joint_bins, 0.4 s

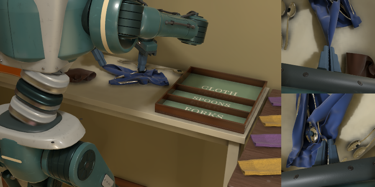R joints 69 23 -84 74 77 -77 -90, 526 -87 39, 0 13 -99, 63 77 10, 5. L joints 66 34 -85 86 90 -58 -60, 493 66 44, 1 -48 -88, -97 22 -13, 2. Torso joints 376. Base. Camera -886 -650 719, 82 33 -46, 38 -93 1

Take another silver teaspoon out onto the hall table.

128 130 130 128 129 127 131 10 128 128 128 128 128 128 128 6 128 128 128 128
